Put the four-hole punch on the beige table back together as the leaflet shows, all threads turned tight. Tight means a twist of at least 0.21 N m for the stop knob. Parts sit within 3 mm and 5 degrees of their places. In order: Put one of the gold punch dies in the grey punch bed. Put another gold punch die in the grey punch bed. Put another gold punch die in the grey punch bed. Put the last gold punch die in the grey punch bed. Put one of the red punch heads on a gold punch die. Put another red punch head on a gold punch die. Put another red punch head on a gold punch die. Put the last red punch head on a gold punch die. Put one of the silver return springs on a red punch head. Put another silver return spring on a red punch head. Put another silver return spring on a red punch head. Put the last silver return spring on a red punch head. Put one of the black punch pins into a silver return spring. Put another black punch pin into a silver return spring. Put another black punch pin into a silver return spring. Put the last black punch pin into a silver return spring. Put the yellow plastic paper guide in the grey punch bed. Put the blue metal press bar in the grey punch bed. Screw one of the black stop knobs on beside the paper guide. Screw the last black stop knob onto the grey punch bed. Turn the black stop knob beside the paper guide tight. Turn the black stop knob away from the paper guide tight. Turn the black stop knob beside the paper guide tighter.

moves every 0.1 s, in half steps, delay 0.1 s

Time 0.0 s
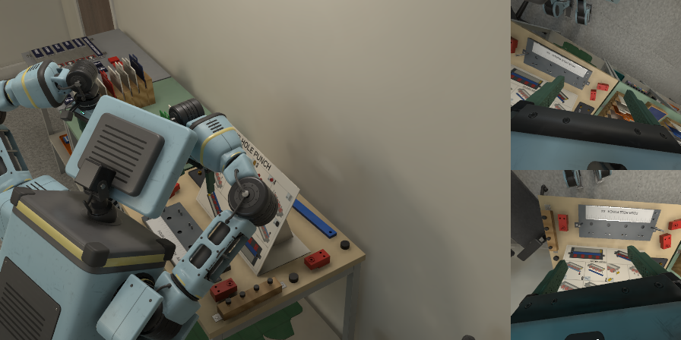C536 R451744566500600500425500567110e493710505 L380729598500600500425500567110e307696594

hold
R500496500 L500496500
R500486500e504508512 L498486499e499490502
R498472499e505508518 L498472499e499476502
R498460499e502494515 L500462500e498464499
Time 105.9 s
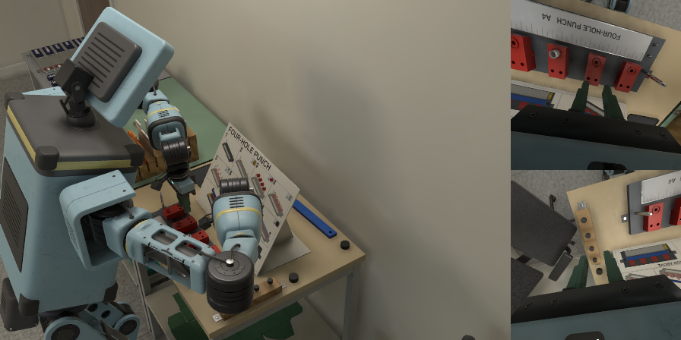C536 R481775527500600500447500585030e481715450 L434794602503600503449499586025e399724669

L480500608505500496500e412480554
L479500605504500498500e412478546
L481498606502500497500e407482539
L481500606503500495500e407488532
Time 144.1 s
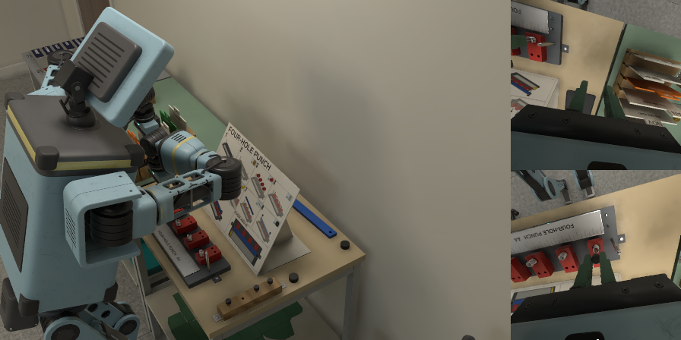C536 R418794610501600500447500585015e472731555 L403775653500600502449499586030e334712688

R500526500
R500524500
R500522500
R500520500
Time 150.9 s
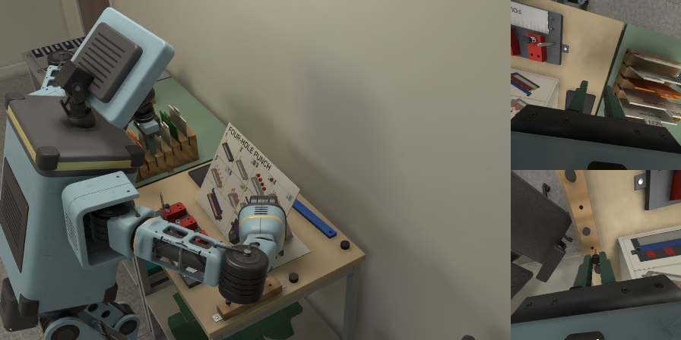C536 R496794535500600500447500585015e487721460 L403775653500600502449499586030e334712688

R422480564e525496563
R420488568
R420486568
R418488567
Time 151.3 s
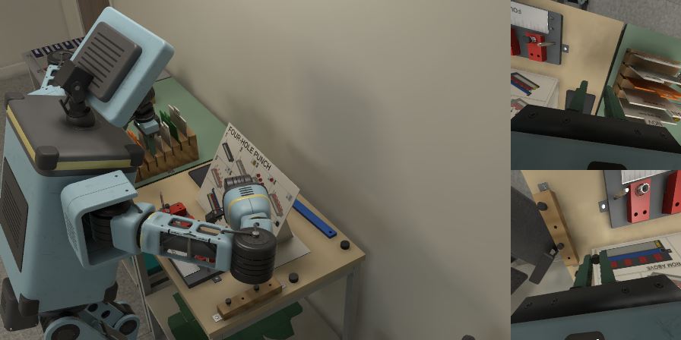C536 R480789549500600499447501585015e493720473 L403775653500600502449499586030e334712688

R418488567e517502593
R418486567
R420486568
R419486569
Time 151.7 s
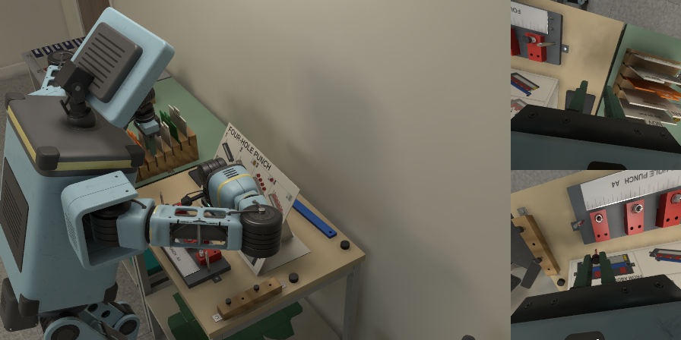C536 R464787562500600499447501585015e496721493 L403776653500600502449499586030e334712688

R418488567
R418486567e483496607
R418486567
R420486568
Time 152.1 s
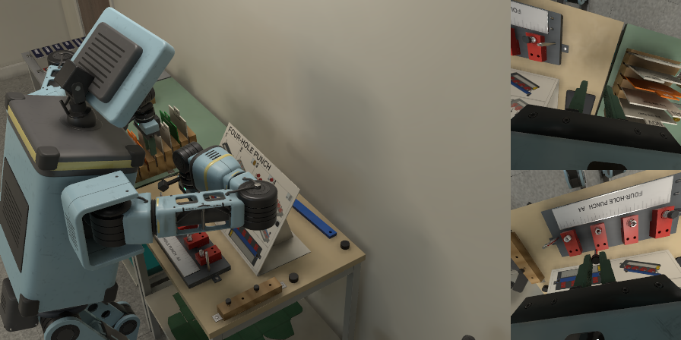C536 R445784579500600499447501585015e494722516 L403775653500600502449499586030e334712688

R422492564
R438516551
R459538536
R479538518
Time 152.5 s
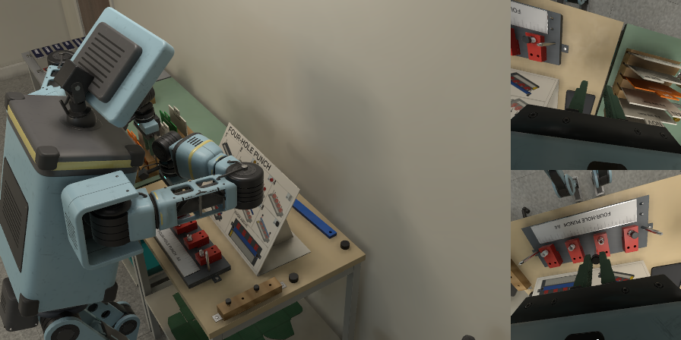C536 R431784590500600499447501585015e487723537 L403775653500600502449499586030e334712688

R494526506
R500516500
R501510498
hold
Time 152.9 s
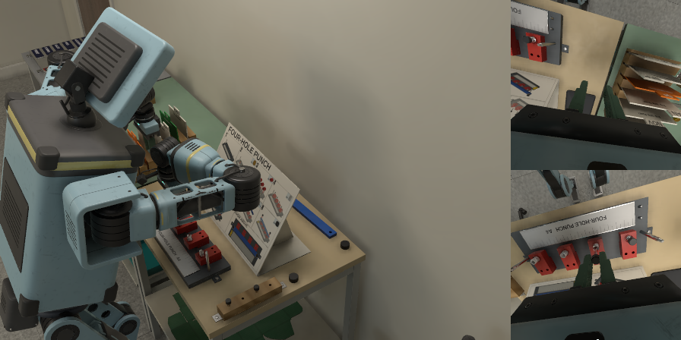C536 R428790593500600500447500585015e484727540 L403775653500600502449499586030e334712688

R500502500
hold
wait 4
R502506501
R502510501
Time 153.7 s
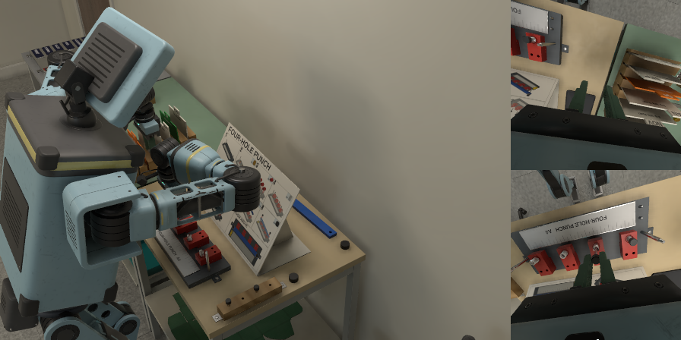C536 R428790593500600500447500585015e484728540 L403775653500600502449499586030e334712688

R500514500
R500516500
R500520500
R500524500
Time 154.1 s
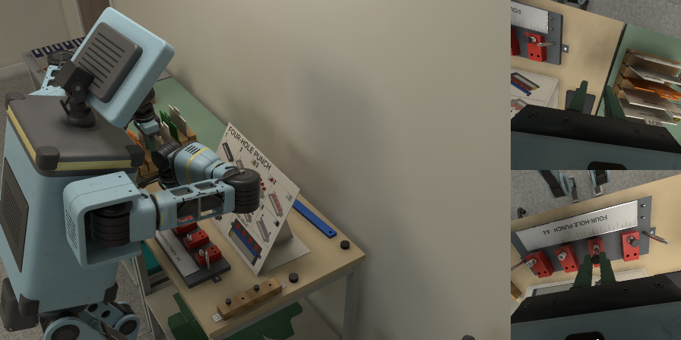C536 R428793593500600500447500585015e484729540 L403775653500600502449499586030e334712688

R500526500e497506501
R500524500
R500522500
R500520500
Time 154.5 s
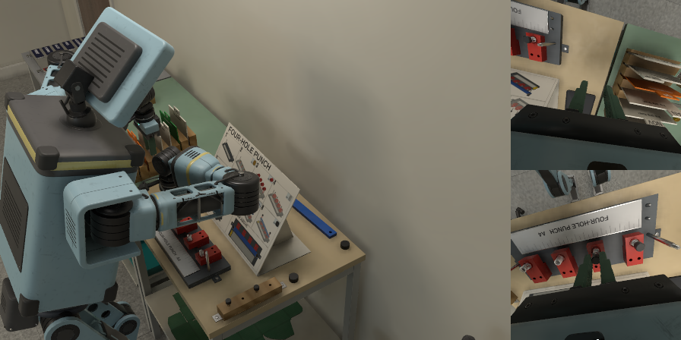C536 R428798593500600500447500585015e484731540 L403775653501600502449499586030e334712688

R500510500
hold
hold
R500502500500500500510
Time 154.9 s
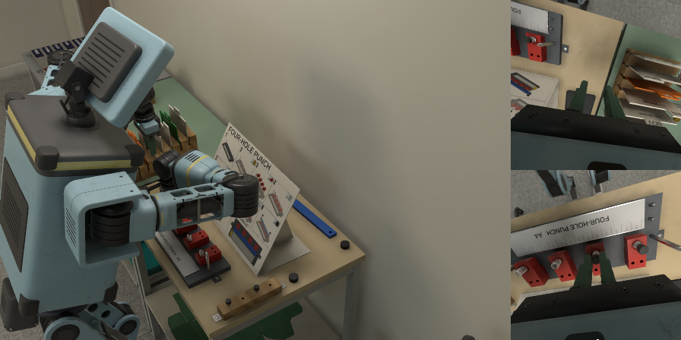C536 R428801593500600500447500585015e483733540 L403775653500600502449499586030e334712688

hold
hold
hold
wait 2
R500488500
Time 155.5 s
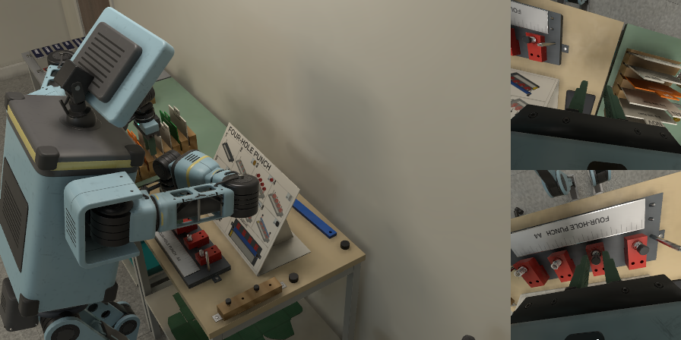C536 R428801593500600500447500585025e483733540 L403775653500600502449499586030e334712688

R502472497
R511456483
R520448465
R534462439
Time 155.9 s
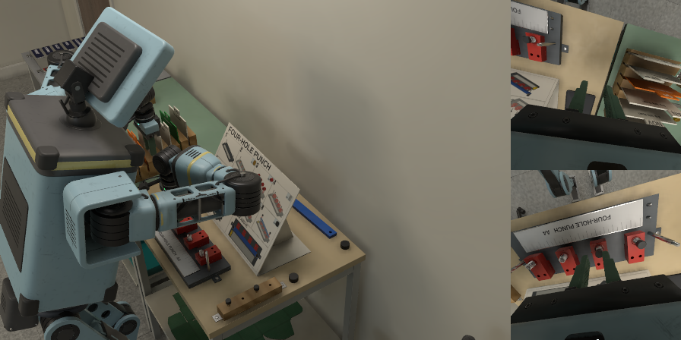C536 R430794590500600500447500585025e485730538 L403775653501600502449499586030e334712688

R545482417500500500503e541478415
R551492407
R554494406
R554496406
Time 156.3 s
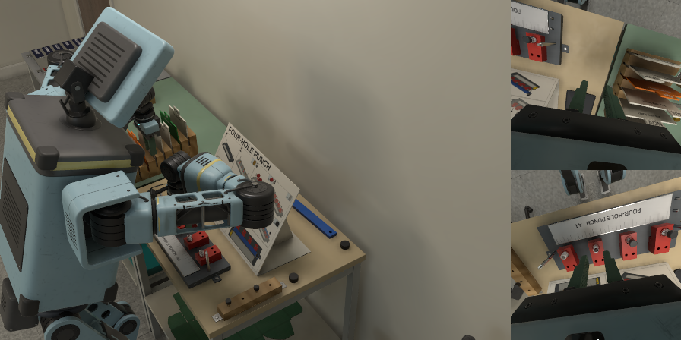C536 R439790572500600500447500585028e493725521 L403775653501600502449499586030e334712688

R551494407
R551494407e506480377
R556494410e497476373
R564494420e485476373
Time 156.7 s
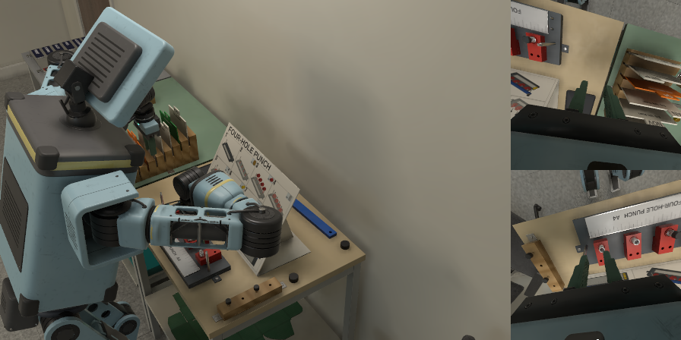C536 R451789552500600500447500585028e496722494 L403776653501600502449499586030e334712688

R571494424
R573494421
R570496411
R561496403
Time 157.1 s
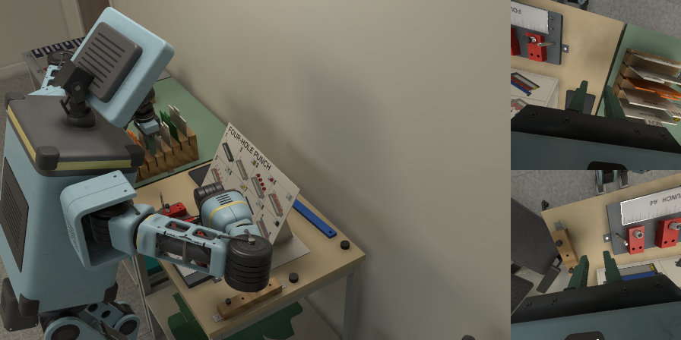C536 R466788535500600500447500585028e490718466 L403775653501600502449499586030e334712688

R550502401
R518530422
R490556449
R486554477
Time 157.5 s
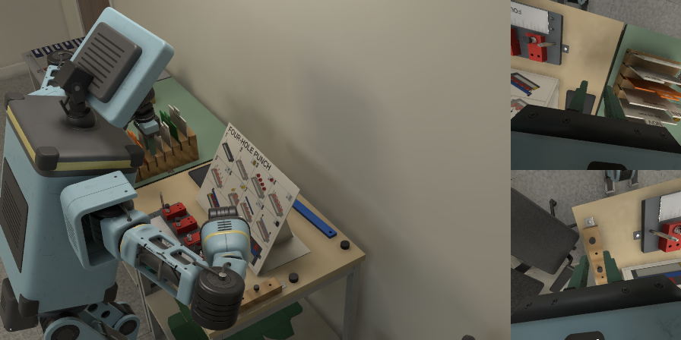C536 R472791516499600500447500585028e475718442 L403775653501600502449499586030e334712688

R494536494
R500518500
hold
R500500500
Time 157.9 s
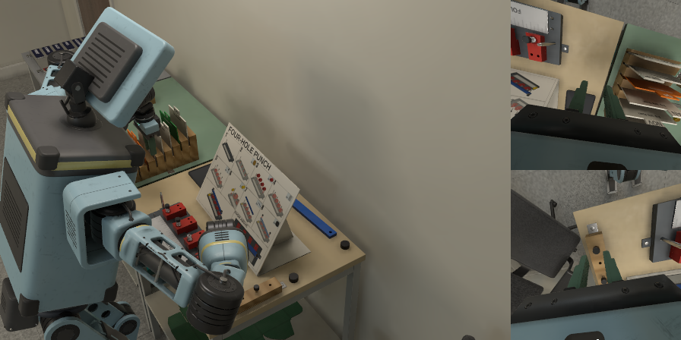C536 R471798514500600500447500585028e474720441 L403775653500600502449499586030e334712688

hold
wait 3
R500508500
R499520502
R499532502
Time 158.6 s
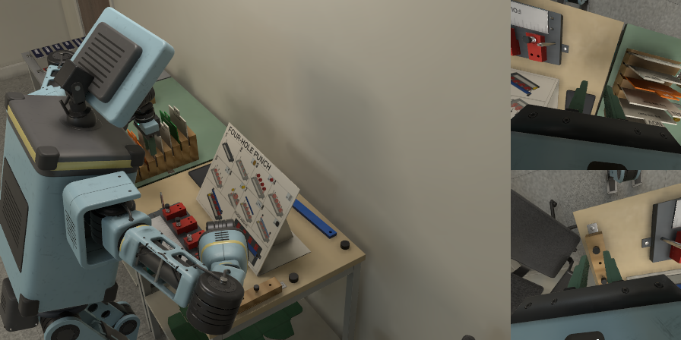C536 R471799514500600500447500585028e474720441 L403775653501600502449499586030e334712688

R499538502e510508514
R500534500e510504514
R502524501
R500512500
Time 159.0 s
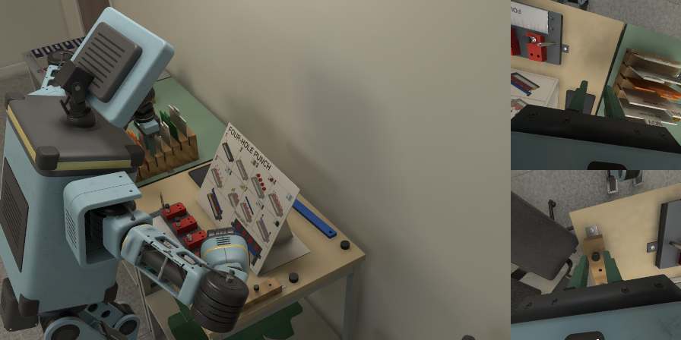C536 R471806515500600499447500585028e476722444 L403775653500600502449499586030e334712688

hold
hold
R500500500500500500472
hold
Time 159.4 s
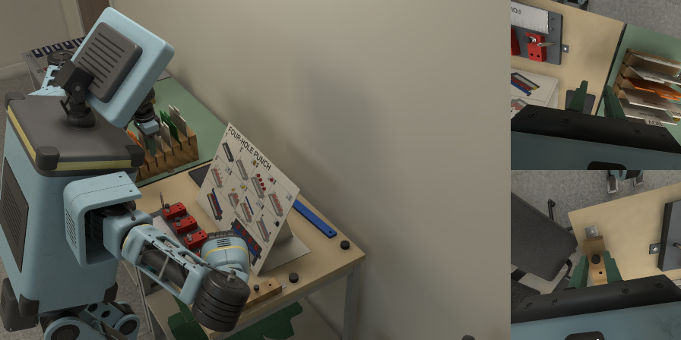C536 R471807515500600500447500585028e476722444 L403775653501600502449499586030e334712688

hold
hold
hold
hold
R500486500
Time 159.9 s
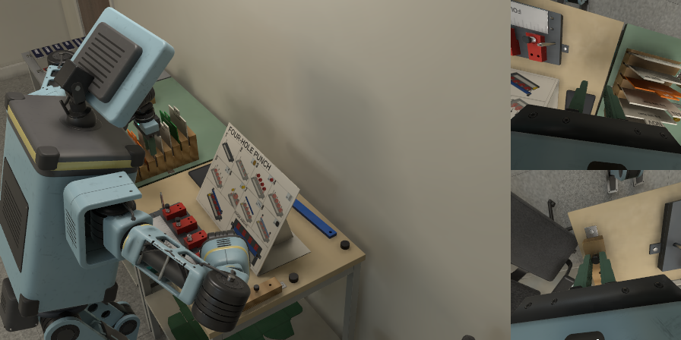C536 R471808515500600500447500585015e476722444 L403775653500600502449499586030e334712688

R502470501
R508450503
R513434506
R519416519
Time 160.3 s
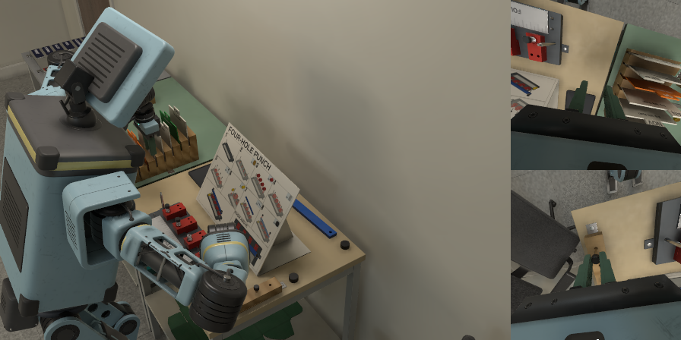C536 R471801515499600500447500585015e475720442 L403775653500600502449499586030e334712688

R517406537
R498420567
R473442592e569476597
R450470603e573482624
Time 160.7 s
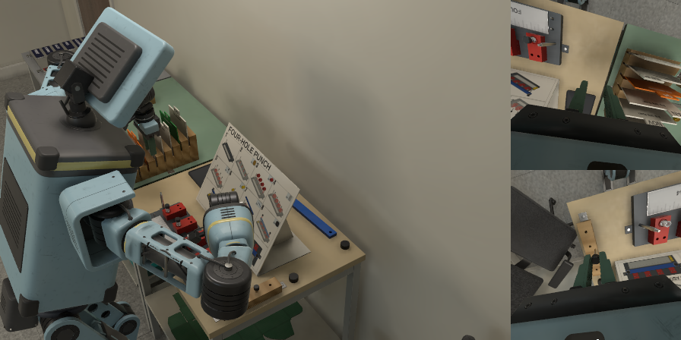C536 R473782526500600500447500585015e479716447 L403775653500600502449499586030e334712688

R434490602e565492637
R421504592e551504638
R417504583e534506637
R422502579e521508636
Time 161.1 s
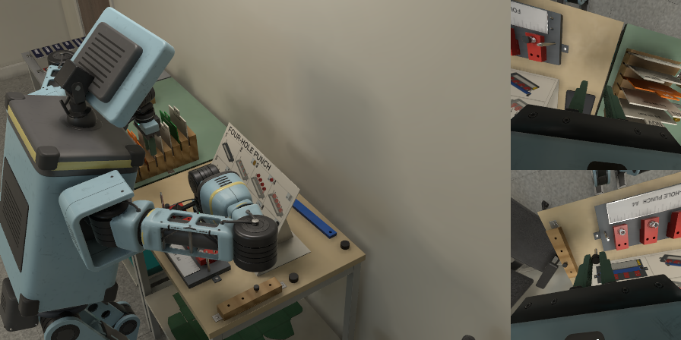C536 R459780547500600499447501585015e494714476 L403775653500600502449499586030e334712688

R430504581e509508633
R439504589e498510631
R446506594e485508625
R457528577
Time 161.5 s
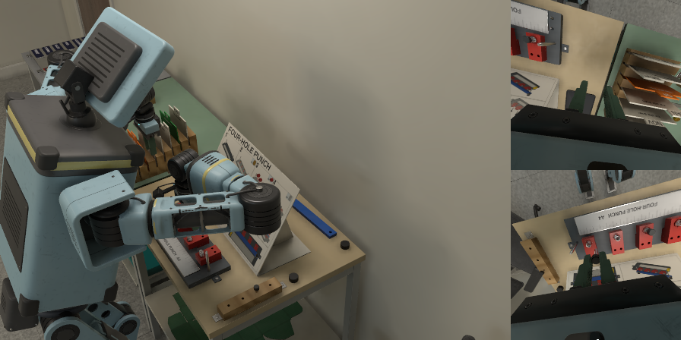C536 R445781565500600499447501585015e496715505 L403776653500600502449499586030e334712688

R469544556
R485544528
R496528510
R503516499
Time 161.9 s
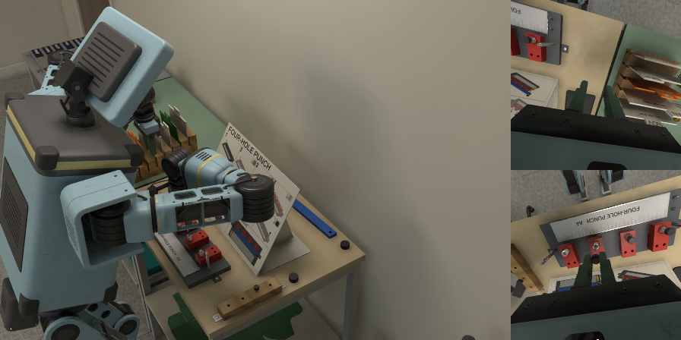C536 R439788576500600500447500585015e493721522 L403776653500600502449499586030e334712688

R501512498
hold
R500502500
hold
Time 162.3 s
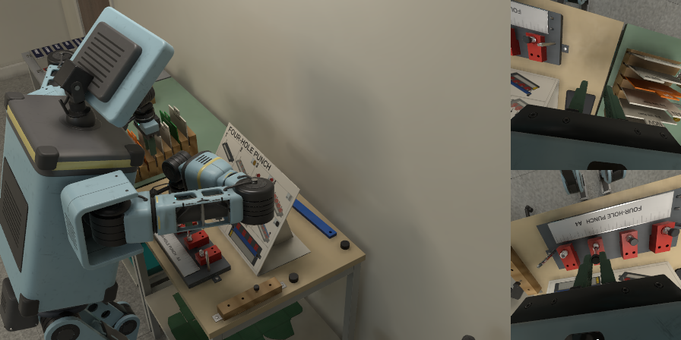C536 R439790575500600500447500585015e493723521 L403775653500600502449499586030e334712688

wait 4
R500506500
R500512500
R500514500
R500516500
R500520500
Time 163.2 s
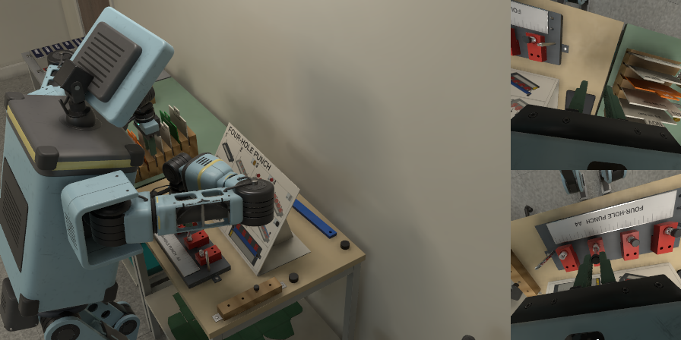C536 R439792575500600500447500585015e493724521 L403775653500600502449499586030e334712688

R500524500
R500524500
R500524500
R500524500
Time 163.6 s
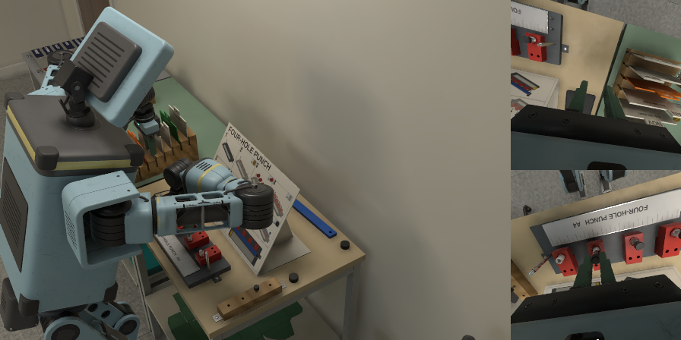C536 R439797575500600500447500585015e492727521 L403775653500600502449499586030e334712688

R500520500
R500510500
hold
hold
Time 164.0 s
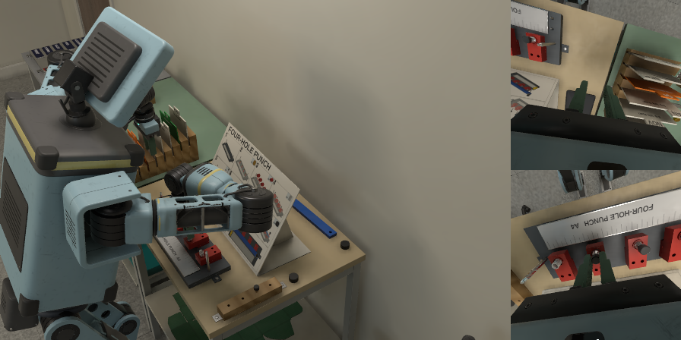C536 R439801575500600500447500585015e492730521 L403775653500600502449499586030e334712688

R500502500500500500510
hold
hold
hold
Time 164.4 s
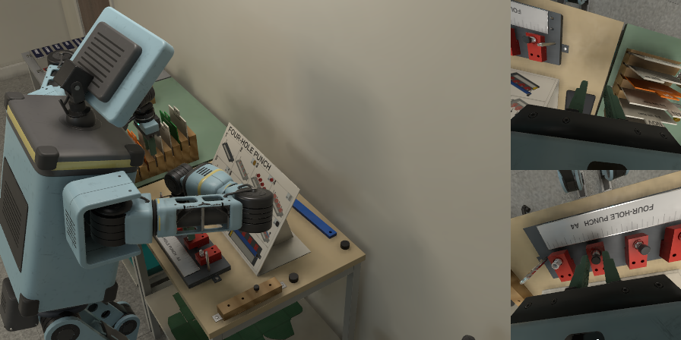C536 R439801575500600500447500585024e492730521 L403775653500600502449499586030e334712688

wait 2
R500486500e502484504
R504470498
R517454485
R535448467
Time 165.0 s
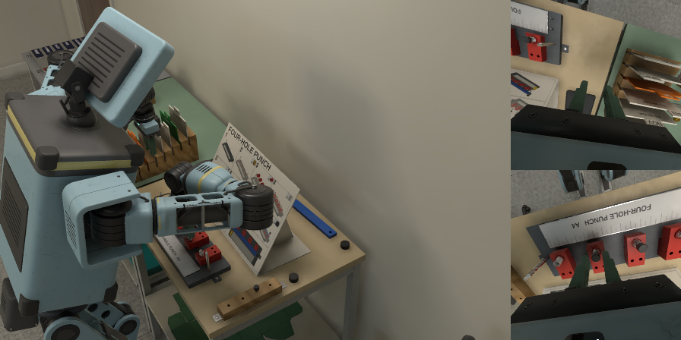C536 R439798575500600500447500585025e492727521 L403776653500600502449499586030e334712688

R556460445
R572480430500500500503
R581492423e511478377
R582494422e500476375
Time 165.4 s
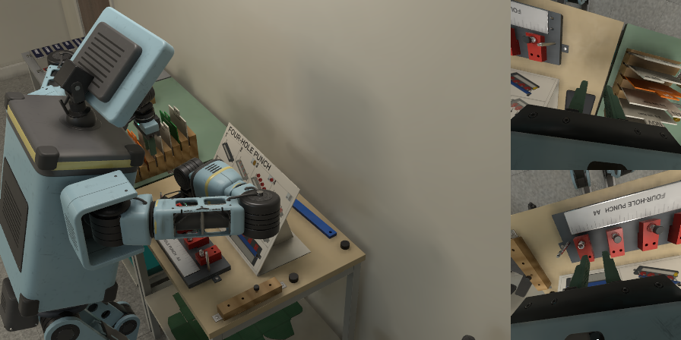C536 R450790565500600500447500585025e496721504 L403775653501600502449499586030e334712688

R581492423
R581492423
R581494423
R581492423
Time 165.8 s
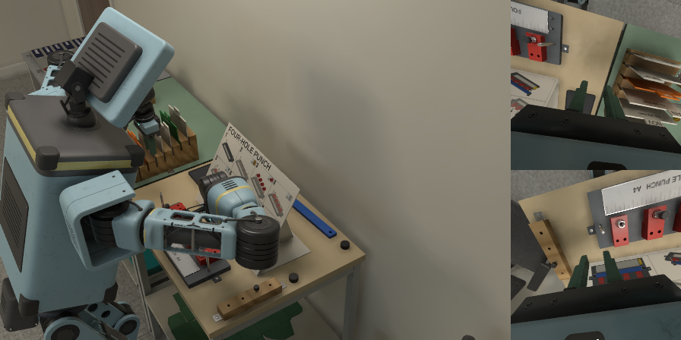C536 R466789550500600500447500585028e494717477 L403775653501600502449499586030e334712688

R580492425e461488412
R578498428498500499500e462488424
R560526446
R538554465
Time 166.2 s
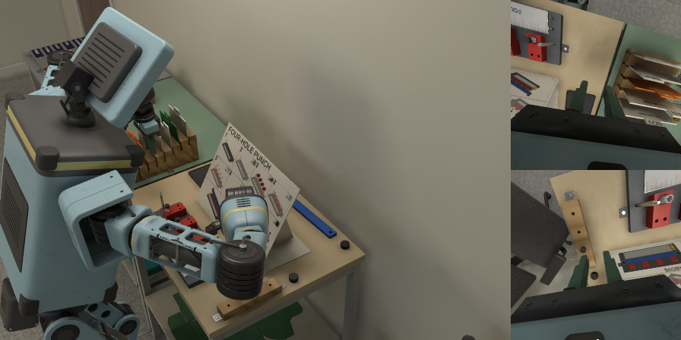C536 R485787531500600500447500585028e485714456 L403775653501600502449499586030e334712688

R518556483
R506540494
R500518500
hold
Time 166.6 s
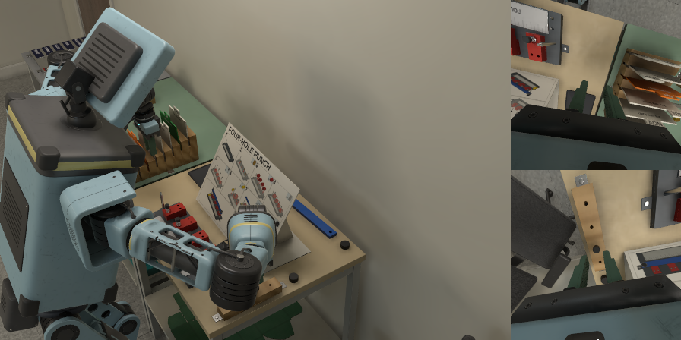C536 R490798526500600499447500585028e484718453 L403775653500600502449499586030e334712688

hold
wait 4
R499510502
R499520502
R500532500499500502500
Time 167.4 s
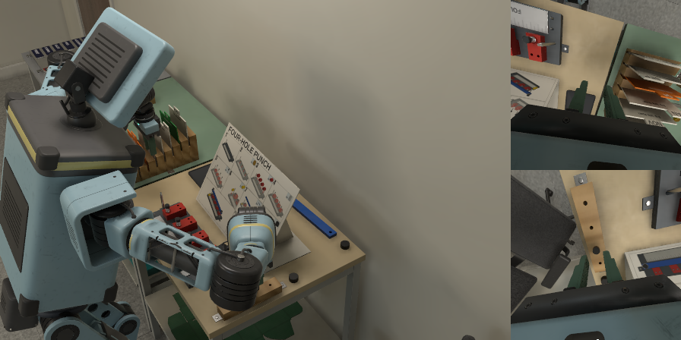C536 R490799526500600499447500585028e484718454 L403775653501600502449499586030e334712688

R500538500
R500534500
R502522501
R500512500
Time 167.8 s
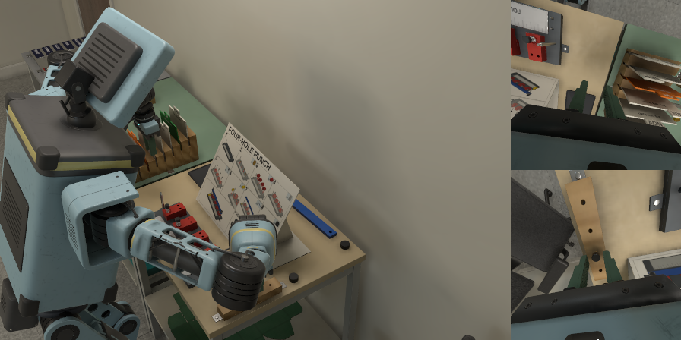C536 R490806526499600499447500585028e485721456 L403775653500600502449499586030e334712688

hold
hold
R500498500500500500472
hold
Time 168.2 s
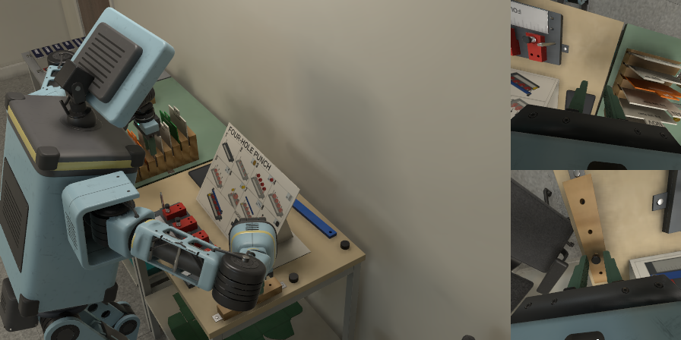C536 R490808526499600499447500585028e485722456 L403775653501600502449499586030e334712688

hold
hold
hold
hold
R500488500
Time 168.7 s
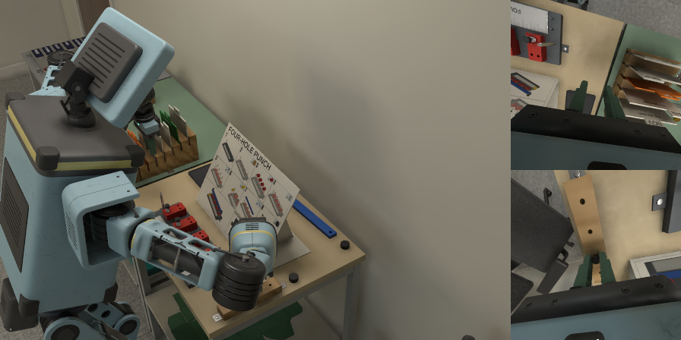C536 R490807526499600499447500585015e485722456 L403775653500600502449499586030e334712688

R500474500
R500456500
R496444502e497474493
R480436516
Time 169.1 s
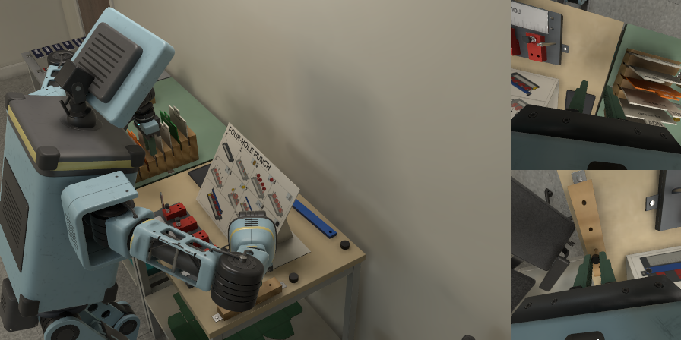C536 R490800526499600499447500585015e484720455 L403775653500600502449499586030e334712688

R458436533
R438448546
R429460557
R422466560
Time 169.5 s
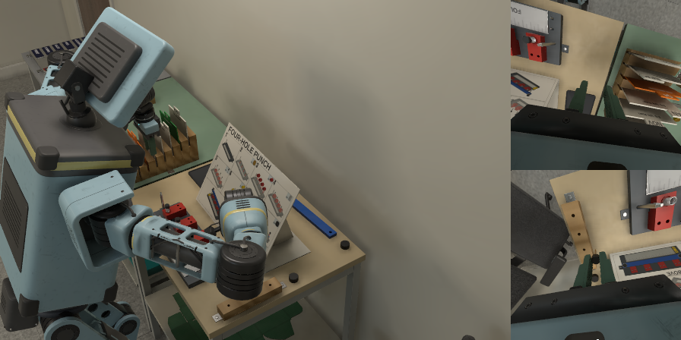C536 R480788534500600499447501585015e487715458 L403775653500600502449499586030e334712688

R422466560e532486581
R421466562e530484587
R422468560e525484596
R421480559e520490604
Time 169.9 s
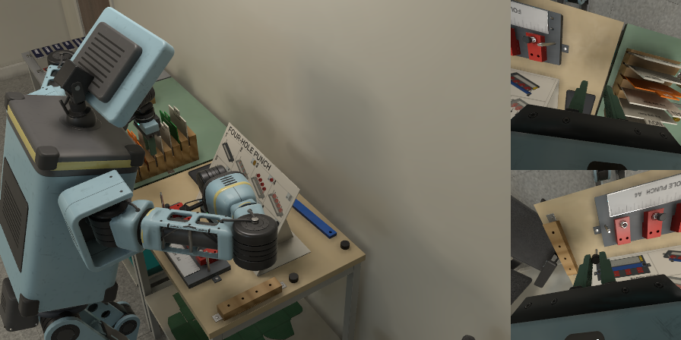C536 R466781546500600499447501585015e494713476 L403775653500600502449499586030e334712688

R426498558e512502609
R448532541502500501500e505522579
R475558522
R490552508
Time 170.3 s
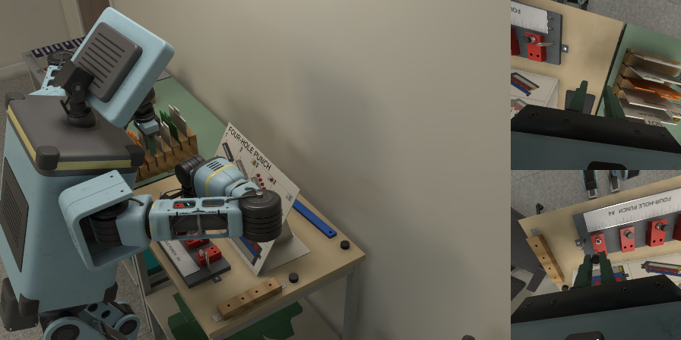C536 R450783558500600499447501585015e497713497 L403776653500600502449499586030e334712688

R497530501
R500514500
R500510500
hold
